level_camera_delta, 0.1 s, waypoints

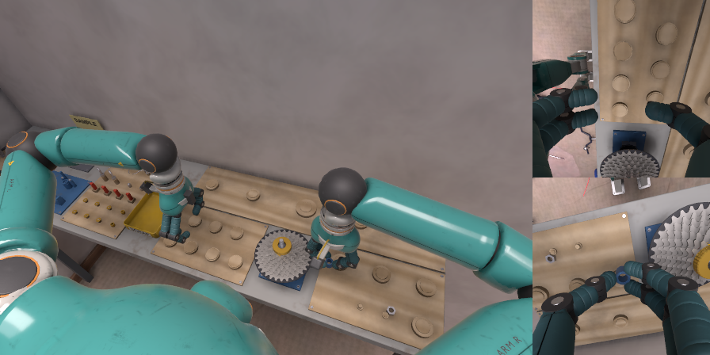R 71 613 305, -2 100 2, -86 -3 51, 7, tips 0 -13 146, 12 11 146, -12 10 147. L -245 609 413, -2 100 0, 37 1 93, 45, tips 0 32 130, 12 -30 131, -12 -31 131. Base. Camera 749, -8 74 66, 99 10 0

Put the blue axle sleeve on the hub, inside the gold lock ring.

R442467531500451501493t500505498i500497499m500497499 L500500500499500499501t500501500i500499500m500500500 B500500500
